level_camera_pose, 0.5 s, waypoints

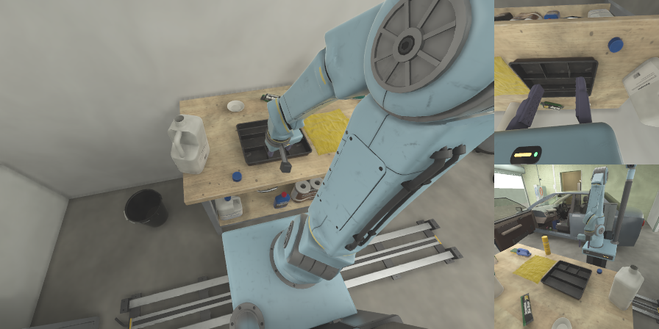R 82 495 377, -5 99 16, -92 2 -40, 54. Base. Camera 679, 0 83 55, 100 0 0
R521624344495599516408502460054 B500500500

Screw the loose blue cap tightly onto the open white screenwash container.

R498637342498600504478504402054
